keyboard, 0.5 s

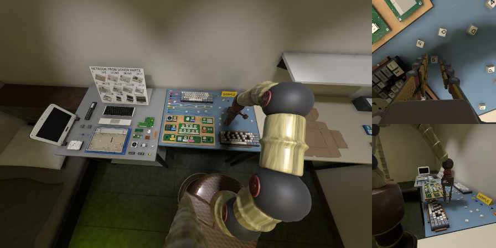R 328 874 452, 0 100 -1, 56 1 83, 26. Base. Camera 919, 0 90 45, 100 0 0

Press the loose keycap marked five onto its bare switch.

> f5 w1
